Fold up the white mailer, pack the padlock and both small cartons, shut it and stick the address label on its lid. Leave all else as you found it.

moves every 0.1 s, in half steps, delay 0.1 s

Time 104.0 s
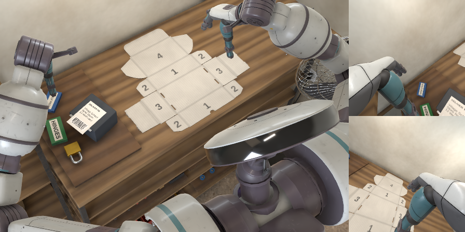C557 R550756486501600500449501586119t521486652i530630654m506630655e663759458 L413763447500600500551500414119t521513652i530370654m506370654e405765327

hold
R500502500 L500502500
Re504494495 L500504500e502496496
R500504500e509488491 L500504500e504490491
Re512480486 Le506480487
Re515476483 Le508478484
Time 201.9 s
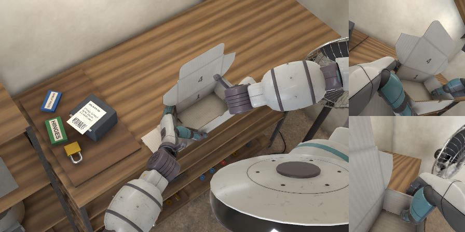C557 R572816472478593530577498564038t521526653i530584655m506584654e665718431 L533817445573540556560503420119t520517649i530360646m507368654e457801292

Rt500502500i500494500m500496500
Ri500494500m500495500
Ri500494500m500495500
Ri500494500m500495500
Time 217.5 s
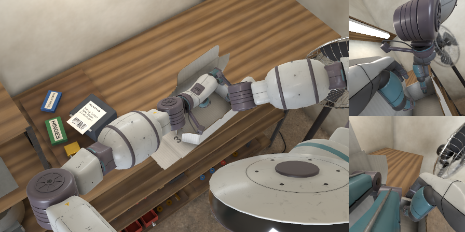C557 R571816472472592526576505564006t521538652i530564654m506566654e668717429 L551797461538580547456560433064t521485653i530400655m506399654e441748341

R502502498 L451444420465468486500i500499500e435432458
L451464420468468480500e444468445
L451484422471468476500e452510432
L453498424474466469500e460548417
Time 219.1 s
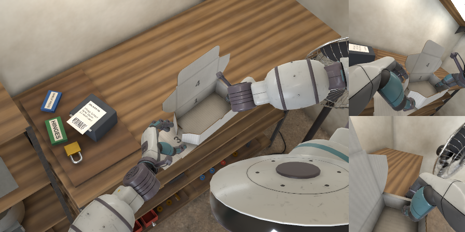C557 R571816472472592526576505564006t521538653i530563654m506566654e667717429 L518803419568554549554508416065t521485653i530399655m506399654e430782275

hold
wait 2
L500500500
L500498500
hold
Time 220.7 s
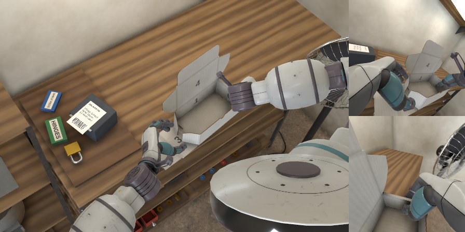C557 R572816472473592526577504564003t521540653i530562655m506565654e667717429 L518803419568554549554508416065t521485653i530399655m506399654e431783275

R515500512498504502500
R515500512498504502500
R515500510498504500500
R509502505
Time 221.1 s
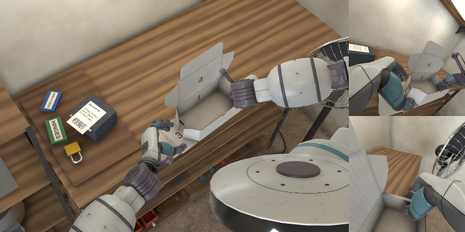C557 R575816474473592527578505562003t522539653i530562655m505564654e669716428 L518803419568554549554508416065t521485653i530399655m506399654e431783275

R503502504500502500500
R500504502
hold
hold
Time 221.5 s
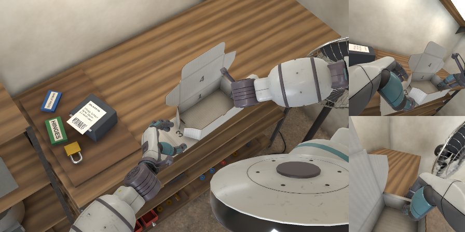C557 R576816475473593527579505561003t522539653i530562654m505564654e669716428 L518803419568554549554508416065t521485653i530399655m506399654e431783275

L501516510495488495500t500498500i500502500m500502500e522522505
L502534520489474493500t500494500i500506500m500506500e547546512
L507548529481464494500t500491500i500509500m500509500
Rm502487492 L508548537476460497500t500489500i500510500m500510500
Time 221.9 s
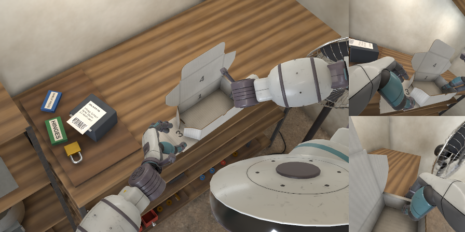C557 R576816475473592527579505561003t522539653i530562654m505564654e669716428 L518807422564555554563502423057t522481653i530403655m506403654e435787276

R500502500 L511542542473466505500t500490500i500510500m500510500
L513534542470474512500t500491500i500506500m500505500
L517516540467486520500t500497500i500506500m500505500e527488606
L523506539467496524500t500497500m500504500
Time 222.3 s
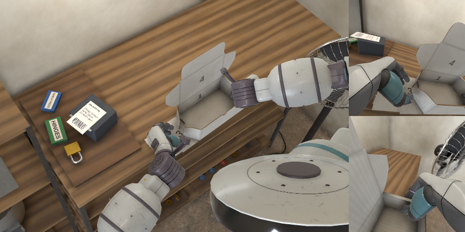C557 R576816475473592527579505561003t522539653i530562654m506564654e669716428 L519815429552565555577492437036t522470653i530414655m506414654e447796287

L535498543473502521500t500498499i500503499m500502499
L547500542480504514500t501489498i500507498m500504499e537482593
L551498543489502509500t500501500i500501500m500499500e541488578
L551498543495500505500t500499500i500501500m500501500e543492564
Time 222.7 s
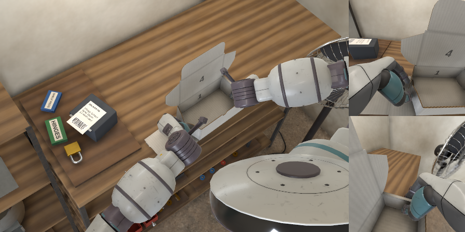C557 R576816475473592527579505561003t522539653i530562654m506564654e669716428 L525817436542580542579490439026t522465652i530419654m506417654e453791308

L549500540498500504500t500499500m500501500e544498554
L546500538t500498500e541500545
L540500533t501500500e536500537
L531500528e529498528
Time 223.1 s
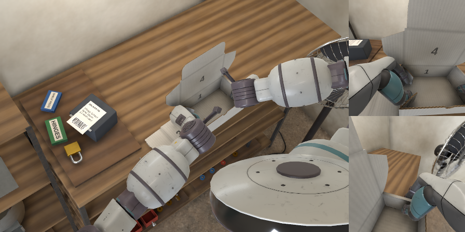C557 R576816475473592527579505561003t522539653i530562655m506564654e669716428 L536817445540583540579491439022t521462652i530420654m506419654e461790319

L518494516e516498518
L507484505m500499500e503496510
L495462493i500499500e489490505
L488438486t500502501i500498501e481484506
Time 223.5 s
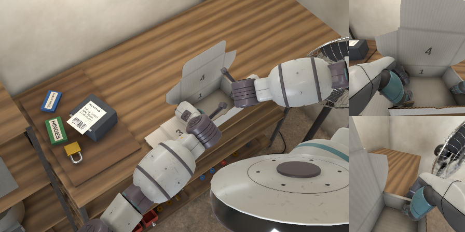C557 R576816475473592527579505561003t522539653i530562655m506564654e669716428 L539815448540583540579491439023t522463652i530420654m506419654e465790324

L480428481e473480503
L480434479t500502501e474482501
L486458486e482486500
Lt500502500i500499500m500499501
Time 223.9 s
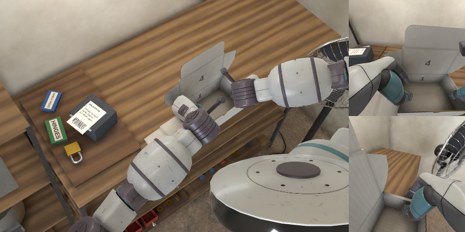C557 R576816475473592527579505561003t522539653i530562655m506564654e669716428 L536803445540582540579491439026t522465653i530418655m506418654e460787324

hold
hold
hold
R500500500
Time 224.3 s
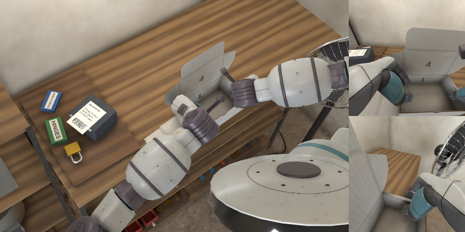C557 R576816475473592527579505561003t522539653i530562655m506564654e669716428 L535801444540583540579491439029t521467653i530417655m506417655e459786324

hold
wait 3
L500500500502500498500
L500502500
L498502500502500498500
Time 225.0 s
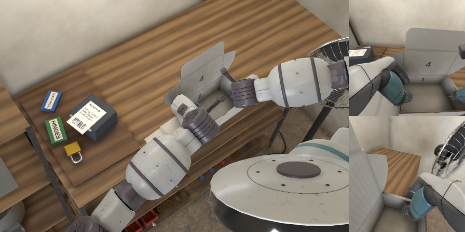C557 R576816475473592527579505561003t522539653i530562655m506564654e669716428 L535801444540582540579491439029t521467653i530417655m506417655e459786324

hold
hold
hold
Rt503520494i499486494m500493497 L494492483505508511500t500503500i500497500m500497500
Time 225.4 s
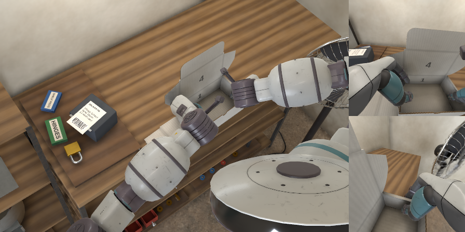C557 R576816475473592527579505561003t522539653i530562655m506564654e669716428 L535801444541582541579491439029t521467653i530417655m506417655e459786323

Rt500501500i500499500m500499500 L486482466509516523500t500507500i500493500m500494500
Rt500499500i500501500m500501500 L482476449514520536500t500510500i500491500m500491500e442472477
L481480441517522540500t500509500i500492500m500492500e441468475
Rt500500499i500501499m500501499 L484486434517518546500i500495500e447472473
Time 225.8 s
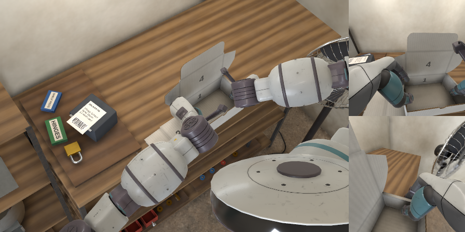C557 R576816475473592527579505561006t522537653i530563655m506565654e669716428 L533798440535584542575502434038t521471653i530412655m506413655e452783320

Ri500504501m500502500 L489496426516514548500e460480477
R502498498t500498499i500511501m500505500 L502506420516506552500e478490485
R504488497t500496499i500518499m500511500 L509522412516502554500e495502491
R514456488t500497500i500520499m500510500 L517532411516498554500e508510499
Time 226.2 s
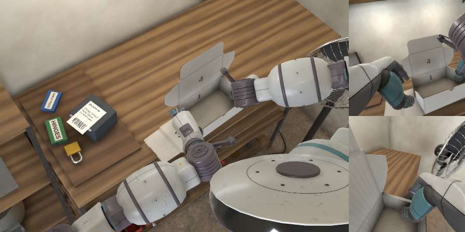C557 R576816475473593527579505561011t522534653i530564655m506567654e669716428 L529797424508586551559538429052t521478653i530406655m506406655e444779315

R523430479t500500501i500509500m500507501 L514546417514496552500e522532487
R523422479t500503501 L506554436512494548500e532546472
R516436482498496500500t500504500i500497500 L495562457511492542500e536558454
R501462490498486496500t500504500 L482574482510490533500e534554454
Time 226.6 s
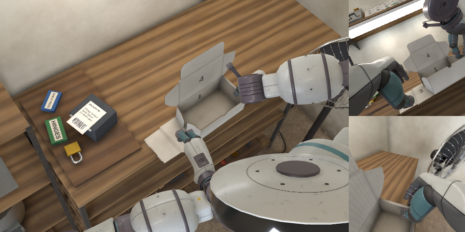C557 R579805472473592527579505561026t521533653i530580655m506578654e675711423 L530804408477577560542564435052t521478653i530406655m506406655e447784312

R490484497497474494500t500503500 L474584501509490527500
R480496500497460490500t500502500 L470580514508490519500
R476496501495452487500 L471564521506492513500e515512496
R474496499495446487500 L484540514e508504501
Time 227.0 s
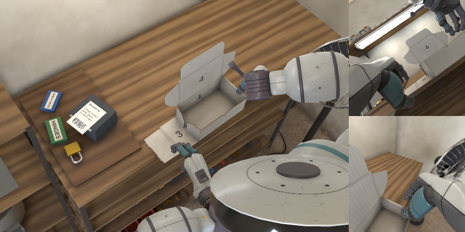C557 R578799470473594521568503573021t522537653i530578654m506578654e679708420 L524819407458566563532575442052t521478653i530406655m506406655e452793305

R474496499495444487500
R476496497497442488500
R476498497497444488500
R476498499497444488500 L500500500
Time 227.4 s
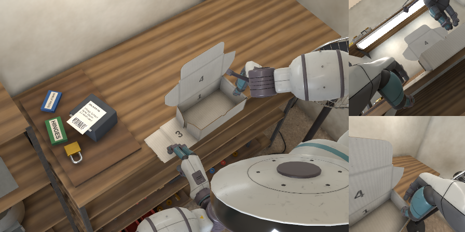C557 R573799469477597508535500594020t522537653i530578654m506578654e682706418 L522824408455564563531577444052t521478653i530406655m506406655e453793305

R478500501497444490500
R482502500499444490500
R484502498499446490500
R484502498501446490500
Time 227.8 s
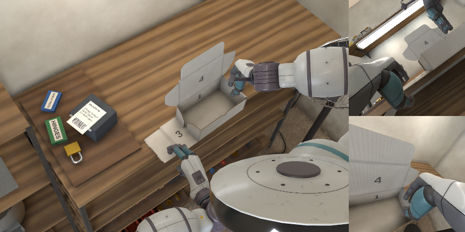C557 R569799468485599500496500600020t522537653i530578654m506578654e684704416 L522824408455564563531577444052t521478653i530406655m506406655e453793305

R484504498503444490500
R486506498505442491500
R486508498505444491500
R488510499505444493500
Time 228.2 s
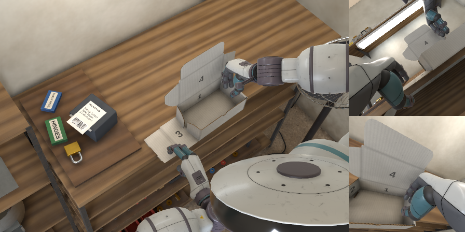C557 R566799468494600498458499591020t522537653i530578654m506578654e684703415 L522824408455564563531577444052t521478653i530406655m506406655e453793305

R490510499503442492500
R492512499503442494500
R492512499500444498500
R494516499500446500500
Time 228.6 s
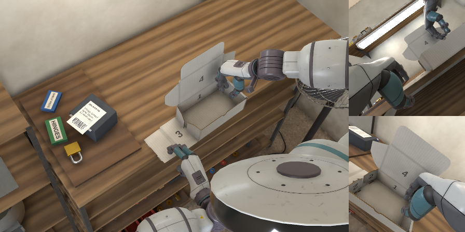C557 R564801467500600500426500567020t522537653i530578654m506578654e684703415 L522824408455564563531577444052t521478653i530406655m506406655e453793305

R496514503500448500500
R496522502500448500500
R496528502498448500500
R496542503498458502500
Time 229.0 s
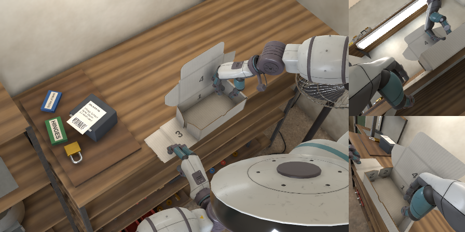C557 R563805468501600500406500535020t522537653i530578654m506578654e682704417 L522824408455564563531577444052t521478653i530406655m506406655e453793305

R495560505500472502500
R495572505500486500500
R496570503
R498554502
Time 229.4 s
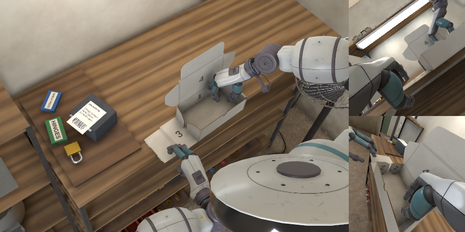C557 R562816468500600500401500514020t521537653i530578654m506578654e677710422 L522824408455564562531577444052t521478653i530406655m506406655e453793305

R500534500
R502524498
Rt499501500
hold
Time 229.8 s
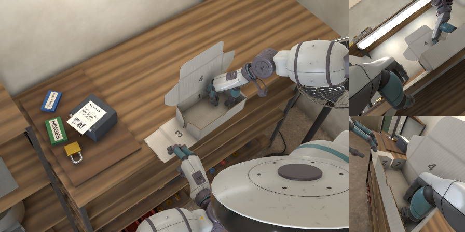C557 R561821469500600500401500514021t522537653i530578654m506578654e675712423 L522824408455564563531577444052t521478653i530406655m506406655e453793305

hold
Rt500502500
Rm499501500
Ri501501501
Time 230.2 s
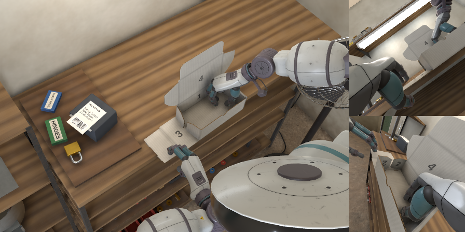C557 R561821469500600500401500514021t521537653i529578654m506578654e675712423 L522824408455564563531577444052t521478653i530406655m506406655e453793305

L497500508
Rt500503500
hold
Rt499503500m500501500 L500500504
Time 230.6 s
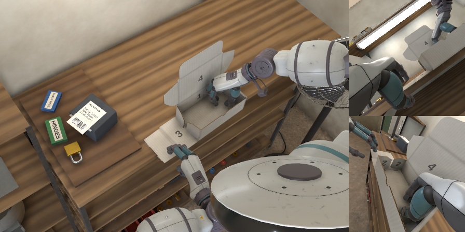C557 R561821469500600500401500514021t522537653i530578655m506578654e675712423 L522824408455564563531577444052t521478653i530406655m506406655e453793305

hold
Rt499503500 L497500508
R502518498 L481502526
R502514498 L464504546e487484510
L457504551e482480514
Rt498502500 L463500542e484482512
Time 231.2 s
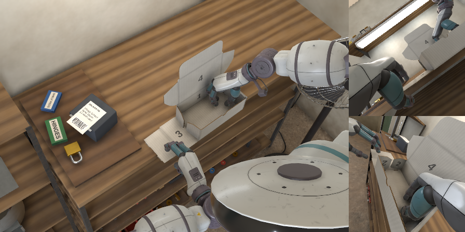C557 R562821469500600500401500514020t522538654i530578655m506579654e675712423 L519824413455564563531577444052t521478653i530406655m506406655e452792306

L477492523
L489478511
R500514500t498502499 L498460502
L498446502e487482508
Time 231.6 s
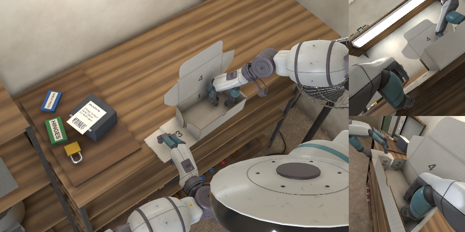C557 R562821469500600500401500514020t521538654i530578655m506579654e676712423 L513822418455564563531577444052t521478653i530406655m506406655e449789308

L502434504e486478516
Ri499501500 L505430509e491478521
Rm500499500 L510434513t500499500e499484524
R502512500 L514436520e512500516
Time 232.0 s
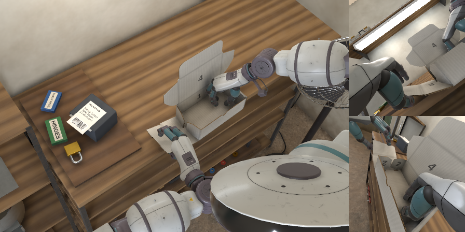C557 R561821469500600500401500514020t521538653i530578655m506579654e675712423 L514810418455564563531577444053t521479653i530406655m506406655e447785310

Rt500501499i500501500 L521440525t500498500e527518509
L527444529
L534442538498500498500t501497500
L541444547494500497500e537488559
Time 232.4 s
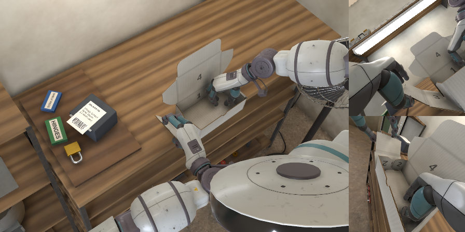C557 R561821469500600500401500514020t520538653i529578654m506578654e675712423 L517797423455564562531577444053t521479653i530406655m506406655e451787314

L548458552499504494500e540490555
Rt501500500 L552474553505508491500e537494545
Rt501503500i500499500m500499500 L547492546507508489500e531502528
Rt501506499i500496499m500498499 L538498537505508491500e524502519
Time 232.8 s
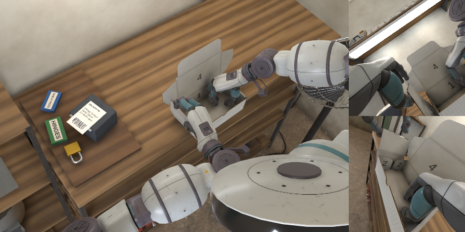C557 R561821469500600500401500514020t521538653i530578654m506578654e675712423 L525788431458566562533575442051t521478653i530406655m506406655e458785324

Rt501508498i500495499m500497499 L525510527503506492500e515504508
Rm500498499 L518520520499504494500
Rt501505499i500499500 L514526518494502497500t501500500
Rt501500500i500501500m500501500 L510524513490500501500t501501500
